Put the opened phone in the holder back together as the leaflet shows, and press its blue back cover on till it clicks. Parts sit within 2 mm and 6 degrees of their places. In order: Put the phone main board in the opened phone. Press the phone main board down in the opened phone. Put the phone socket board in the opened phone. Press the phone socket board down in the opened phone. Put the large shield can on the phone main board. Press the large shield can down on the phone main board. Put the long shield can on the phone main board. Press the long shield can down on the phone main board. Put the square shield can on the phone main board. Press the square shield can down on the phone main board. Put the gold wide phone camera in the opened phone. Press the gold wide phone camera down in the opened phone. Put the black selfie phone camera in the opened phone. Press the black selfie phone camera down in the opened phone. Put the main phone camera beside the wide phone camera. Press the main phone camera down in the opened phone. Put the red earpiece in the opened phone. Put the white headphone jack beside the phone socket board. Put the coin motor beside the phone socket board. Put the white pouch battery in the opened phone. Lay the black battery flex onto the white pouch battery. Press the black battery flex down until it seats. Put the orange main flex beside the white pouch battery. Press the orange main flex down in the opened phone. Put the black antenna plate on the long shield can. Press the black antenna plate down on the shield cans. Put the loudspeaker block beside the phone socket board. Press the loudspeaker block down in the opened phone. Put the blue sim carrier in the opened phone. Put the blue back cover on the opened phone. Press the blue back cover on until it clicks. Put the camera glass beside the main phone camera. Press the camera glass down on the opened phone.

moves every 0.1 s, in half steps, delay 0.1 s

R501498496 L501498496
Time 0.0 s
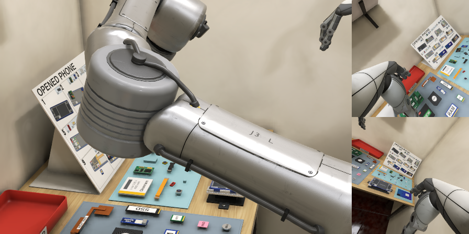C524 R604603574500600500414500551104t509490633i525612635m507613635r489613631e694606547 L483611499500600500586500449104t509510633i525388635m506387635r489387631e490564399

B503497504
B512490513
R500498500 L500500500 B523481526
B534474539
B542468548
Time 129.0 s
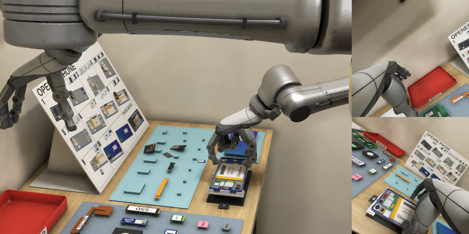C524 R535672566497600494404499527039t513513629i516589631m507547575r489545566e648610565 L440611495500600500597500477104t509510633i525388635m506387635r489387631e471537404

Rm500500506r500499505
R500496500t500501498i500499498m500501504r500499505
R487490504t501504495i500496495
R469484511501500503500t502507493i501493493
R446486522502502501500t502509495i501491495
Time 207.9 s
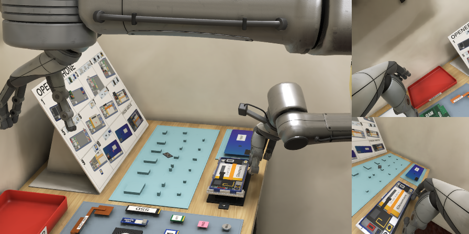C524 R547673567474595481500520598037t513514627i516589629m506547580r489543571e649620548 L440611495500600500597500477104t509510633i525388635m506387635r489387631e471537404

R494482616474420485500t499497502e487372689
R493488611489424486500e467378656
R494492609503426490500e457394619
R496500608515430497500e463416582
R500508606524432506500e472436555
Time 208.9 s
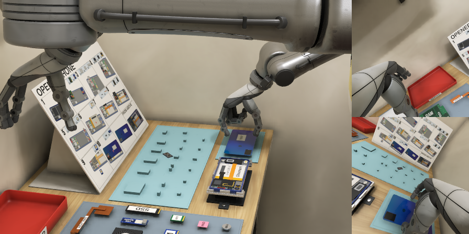C524 R546677618504600492406507534044t512510631i516592633m506547580r489543571e642583590 L440611495500600500597500477104t509510633i525388635m506387635r489387631e471536404

Re499508497
hold
hold
R504506505
R506512510
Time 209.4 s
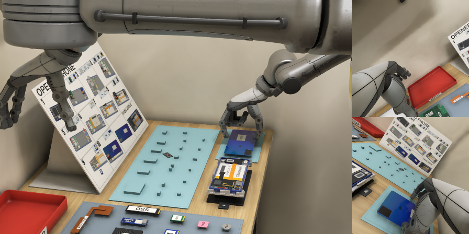C524 R547679620499600495404500528044t512510631i516592633m506547580r489543571e642584589 L440611495500600500597500477104t509510633i525388635m506387635r489387631e471537404

R504514506
R502512501
R502508496
R502504496502500501500t501502498i500498498
R502502496t501506495i500499500
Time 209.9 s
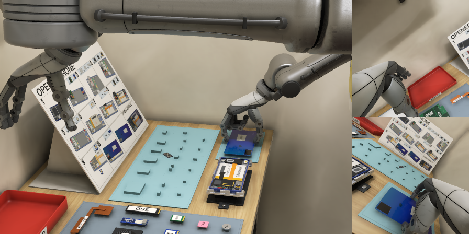C524 R547683621499600495404500528044t512510631i516592633m506547580r489543571e641585589 L440611495500600500597500477104t509510633i525388635m506387635r489387631e471536404

R503504499
Rt501505495i500500501
R501500498t500503501i500494499m500500499
R501492498t500506502i501489499m500500497r500500497
R501484498t500507501m500500496
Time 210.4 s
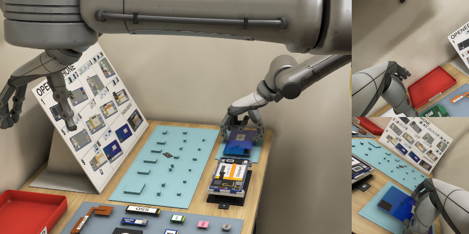C524 R547683621498600496404499528039t513514628i516590632m506547579r489543570e641585589 L440611495500600500597500477104t509510633i525388635m506387635r489387631e471537404

R502476496t500507499r500500497
R502472496t500507499i500493499m501500497r500500497
R502480496t500506499i500492499m501500497r500500497
Rt500506499m500500497r500500497
Rt500506499m500500497r500501497
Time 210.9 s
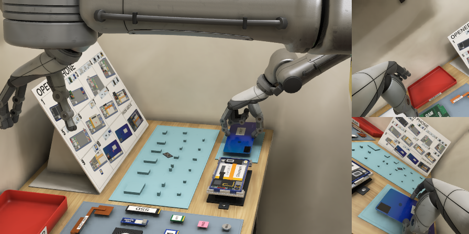C524 R547679621498600496404500528037t513515628i516590632m507547574r489544566e642583590 L440611495500600500597500477104t509510633i525388635m506387635r489387631e471537404

hold
R500494496t500506499m500500497r500501497
R497474483498500499500
R496454464497500501500t500506499m500501497r500501498
R488450431495500502500
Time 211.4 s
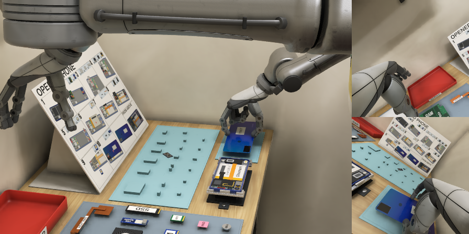C524 R547676619499600495404500528037t513515629i516590632m507547570r489545561e644581589 L440611495500600500597500477104t509510633i525388635m506387635r489387631e471536404

R481456401492500503500
R476466384492498503500t500506498m500501499r499501499
R476478380492498503500
R474486379491498504500
R474494379491500504500
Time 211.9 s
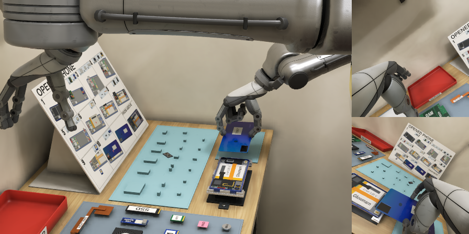C524 R541667592497599489404500527038t513516628i516590632m507549568r488546560e650591580 L440611495500600500597500477104t509510633i525388635m506387635r489387631e471537404

R476500384492500503500
R480504395492498503500
R486510418492498503500
R490516445
R496514473
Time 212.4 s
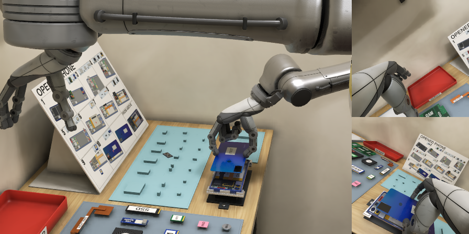C524 R535668566494598482404499527038t513516628i516591632m507549568r488546560e649606569 L440611495500600500597500477104t509510633i525388635m506387635r489387631e471537404

R501510489497500501500
R501504498
Rt500505499
hold
hold
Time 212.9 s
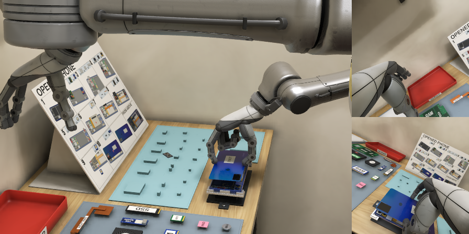C524 R534670564494598481404499527038t513516628i516590632m507549568r488546560e649607568 L440611495500600500597500477104t509510633i525388635m506387635r489387631e471537404

R504514497502498501500
R506528496503498504500
R504526497
R502512496
R502504496t500505499i501491499
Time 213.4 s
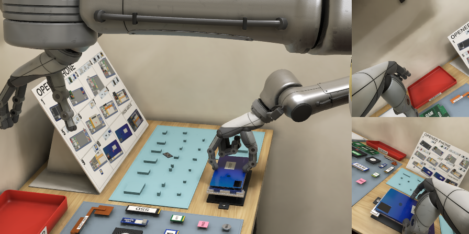C524 R535675564493598482403498526038t513516628i516590632m507549568r488546560e649609565 L440611495500600500597500477104t509510633i525388635m506387635r489387631e471537404

R501502498t500505499
Rt500505499
R501500498t500504499i501493499
Rt500502500i500498500
R504498497t500500501i500501500
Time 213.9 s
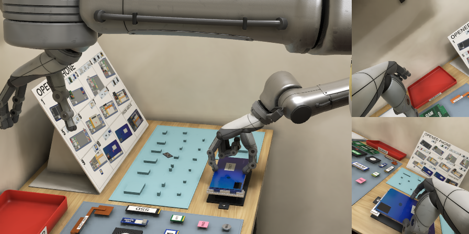C524 R535676564493598482404498526038t513516628i517590631m507549568r488546560e649609565 L440611495500600500597500477104t509510633i525388635m506387635r489387631e471537404

R504496497t500499501i500501501
R501492498t500498502i500502502
R501488498
R501486498
R502484496t500499501
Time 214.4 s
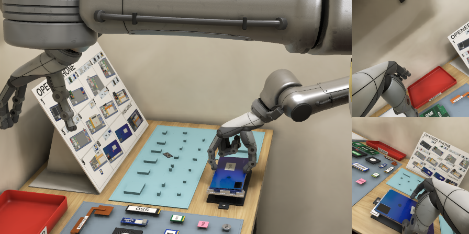C524 R535674564493598482404498526041t513514630i517592633m507549568r488546560e649608566 L440611495500600500597500477104t509510633i525388635m506387635r489387631e471537404

R502482496t500497501m500499505r500498505
Rm500499506
Rt500497501m500500506r501499506
Rm500500506r501499506
Rm500499506r501499506
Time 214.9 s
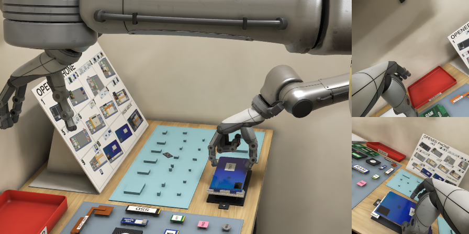C524 R535672564493598482404498526044t512510632i517592633m507548577r489544569e650607566 L440611495500600500597500477104t509510633i525388635m506387635r489387631e471537404

R501498498502500501500t500501498i499498498m500499505r500499504
R501500498504500500500t501504495i500495495
R501504498508500497500t502507492i500492492
R499508497511500497500t501505495i500496495
R497510496513500496500t501503496i500496495
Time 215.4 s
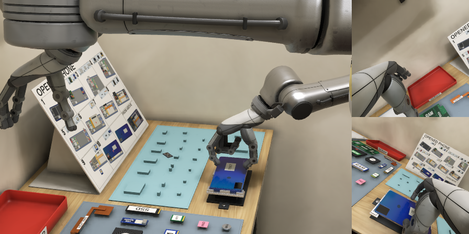C524 R535673564494599487403498526033t514517625i516584626m507547580r489543571e649609564 L440611495500600500597500477104t509510633i525388635m506387635r489387631e471537404

R500510496516500495500t500502497i500497497
R500508496516502495500i500497498
R499506497513502496500t500502499
R499506497511500497500t499500503i500498500
R501510498t500509501i501489498m500500497r500501498
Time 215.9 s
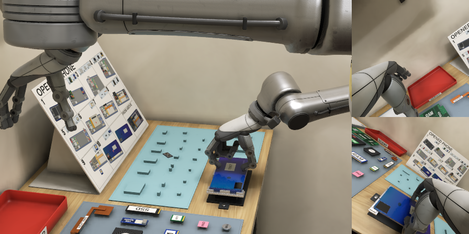C524 R534676564498600499404499526029t514519623i517581623m507547580r489543571e647614560 L440611495500600500597500477104t509510633i525388635m506387635r489387631e471537404

R501512498t500500501i500499500m499500500r500501500
R501508498t501507497i501495499m500500499r500500499
Rt500498499i499506501m500500501r500499501
R501502498500502500500
R501500498500504500500t499497500m500500501r500500501
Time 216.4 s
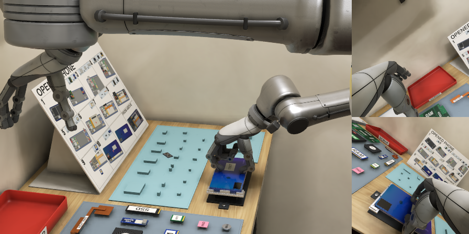C524 R534678565499600500404499527024t515522622i517578623m507547580r489543571e646615559 L440611495500600500597500477104t509510633i525388635m506387635r489387631e471537404

R501500498500504500500t499497500i499504501
R501500498502504501500
Rt499497501i499504501
hold
R502496496
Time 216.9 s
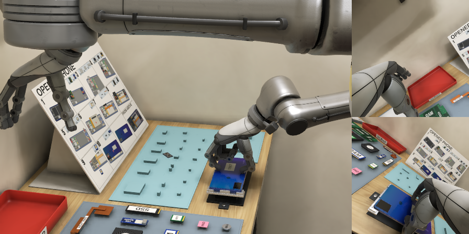C524 R534677565499600501404498529028t515520622i517581623m507547580r489543571e646616557 L440611495500600500597500477104t509510633i525388635m506387635r489387631e471537404

R502488496
R501480498t500499501
R503474499t500501500i500499500
R502480496t500502500i500498500
R502492496
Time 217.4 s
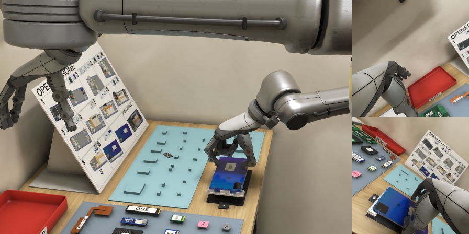C524 R534673564499600501404498529029t515520623i516582624m507547580r489543571e647615558 L440611495500600500597500477104t509510633i525388635m506387635r489387631e471537404

hold
hold
R482496504502500505500
R467496508502500510500
R467506508503500513500
R475518505503500513500
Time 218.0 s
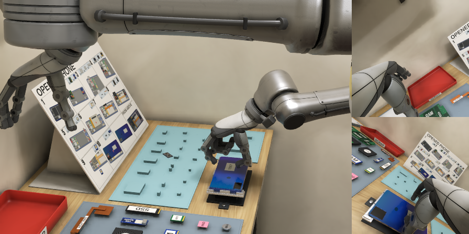C524 R530673566494600501404494529028t515520623i516581624m507547580r489543571e644618557 L440611495500600500597500477104t509510633i525388635m506387635r489387631e471537404

R488518501503500508500
R498514499
R502518496
R501526498
R501530498
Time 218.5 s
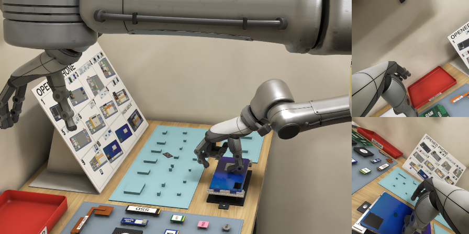C524 R527678567490599503405489529027t515521620i516581624m507547580r489543571e643620555 L441611495500600500597500477104t509510633i525388635m506387635r489387631e471536404

R501534498
R499532497
Rt499499505
hold
R501528498t499499506
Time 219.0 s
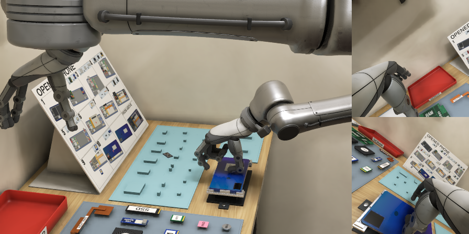C524 R527678567491600502405491528027t515521619i516581624m507547580r489543571e642620556 L441611495500600500597500477104t509510633i525388635m506387635r489387631e471537405

R501516498
R501502498t499498507
R499488497
R501478498e507494499
R504470497e506490505
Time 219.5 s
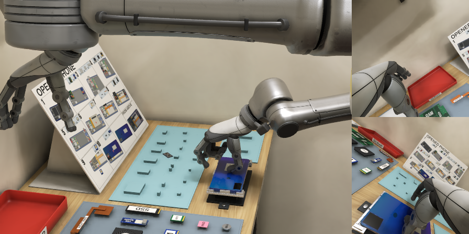C524 R527676567491600502405491529028t514520626i516581624m507547580r489543571e643619556 L440611495500600500597500477104t509510633i525388635m506387635r489387631e471537404

R504464497t500500498e504490509
R504474497t500501497e501496507
Rt500501497e498500504
hold
Rt500500499
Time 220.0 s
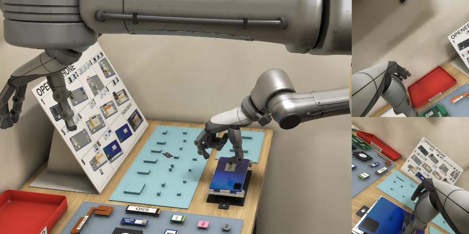C524 R527671567490599503405489529028t515520623i516581624m507547580r489543571e644618558 L440611495500600500597500477104t509510633i525388635m506387635r489387631e471536404

R497496501499498497500t500499499i500498500
R483484516495492484500t501503500i501494500
R466474536490482468500t501506500i501491500
R444474561489470456500t501510500i501490500
R429480581491462452500t502511500i501495500
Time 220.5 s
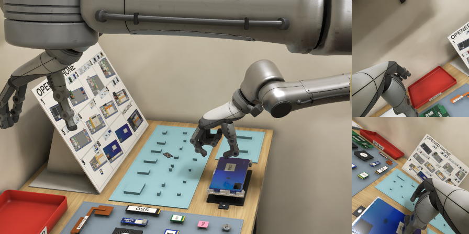C524 R521668574510599497402510517017t516526622i518572624m507547580r489543571e628607580 L440611495500600500597500477104t509510633i525388635m506387635r489387631e471537404

R424486591493458461500t501504500i501495500
R426492592493458474500t500504500
R430506588493458492500t500503499i500496499
R435522583494458508500t501510497i501491496m500500497r500500497
R446542576490460524500t500501500i500499500m500501500r500499500
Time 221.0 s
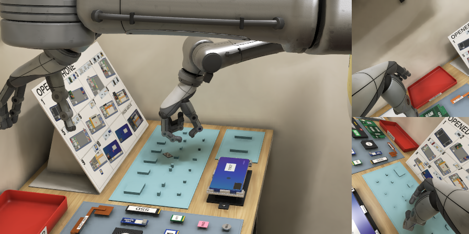C524 R502669598529596499406528478004t517535621i519565622m507547579r489544571e596592596 L440611495500600500597500477104t509510633i525388635m506387635r489387631e471536404

R456556565485462533500i500503501m500500501r500500501
R475562544484472537500
R490554520484480535500m500500501
R502532505491490522500
R503510499497496510500
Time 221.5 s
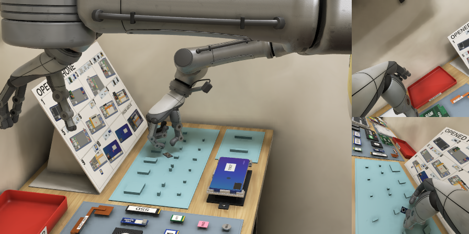C524 R495683608503599490411498455007t517534622i519568624m507547580r489543572e587599591 L440611495500600500597500477104t509510633i525388635m506387635r489387631e471536404

hold
hold
R502504496
R504510497
R504512497
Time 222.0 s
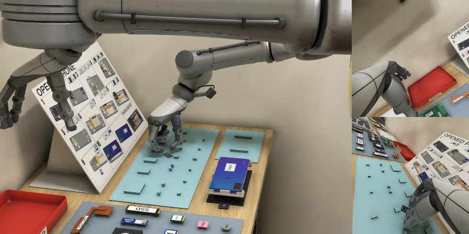C524 R495684608502599490411497455007t517534622i519568624m507547580r489543572e586601590 L440611495500600500597500477104t509510633i525388635m506387635r489387631e471536404

R502510496
R502510496
R502508496
R502504496
Ri499500500
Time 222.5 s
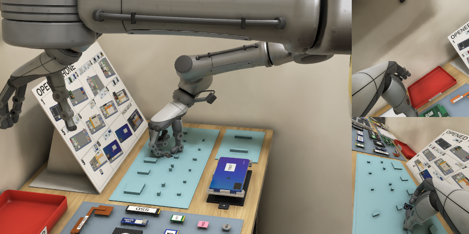C524 R495687608502599490411497455007t517534622i519567623m507547580r489543572e585602589 L440611495500600500597500477104t509510633i525388635m506387635r489387631e471536404

hold
Rt500501500i499499500
Rt500504501i500496501
hold
Rt501504500i501495500
Rt501506500i501495500
Ri501495500
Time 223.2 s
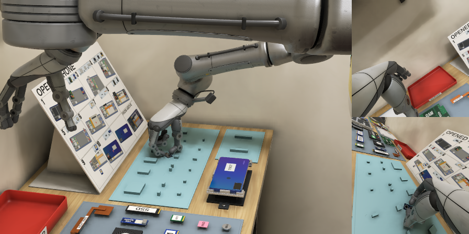C524 R494687608501599490411497455002t517537622i519564624m507547580r489543572e585602589 L440611495500600500597500477104t509510633i525388635m506387635r489387631e471536404

Rt500502499i500498499
R505504498t500502498i500497498m500500498r500500498
R505502498501500498500m500500497r500500497
R504494497m500500496r500500497
R504484497m500500497r500500497
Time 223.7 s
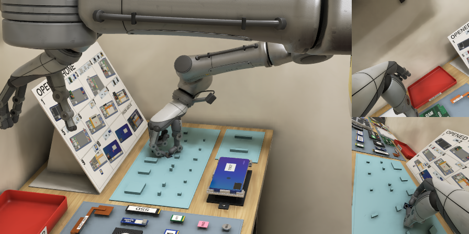C524 R495687608502599490411497455002t518538622i519564623m507547578r489544569e585602589 L440611495500600500597500477104t509510633i525388635m506387635r489387631e471536404

R504474497
R504472497
R501480498
R501490498
hold
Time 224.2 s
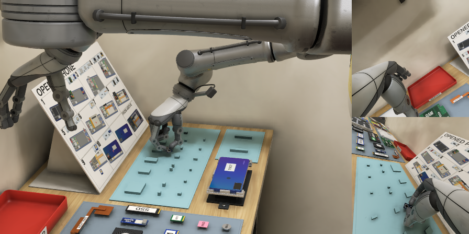C524 R495683608502600490411497455002t518538622i519564624m507547576r489544567e587600591 L440611495500600500597500477104t509510633i525388635m506387635r489387631e471536404

hold
R513478484500506500500
R527460464498514499500
R550458438497524501500
R565466412495532502500e614492500
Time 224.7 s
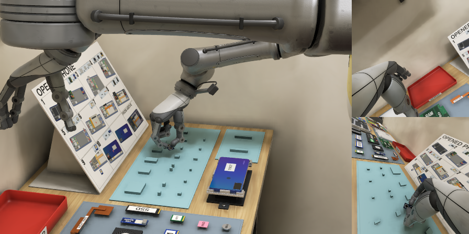C524 R498678603502599490408498461002t518538622i519564624m507547576r489544567e600597593 L440611495500600500597500477104t509510633i525388635m506387635r489387631e471536404

R573476398493534501500e616506483
R574482394493534501500e611526463
R573488393493534501500e608548438
R573494396492534503500e604564412
R573498396494534504500
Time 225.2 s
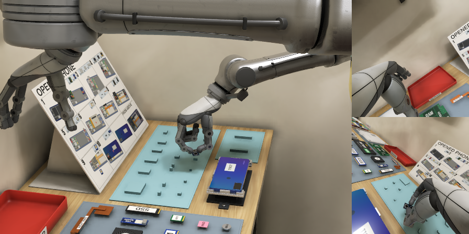C524 R517672577497599485401496491002t518538622i519564624m507547576r489544567e631605581 L440611495500600500597500477104t509510633i525388635m506387635r489387631e471536404

R575500397495534502500
R573504402495534502500
R565510412495532502500
R552516430496528503500
R534518452497520501500
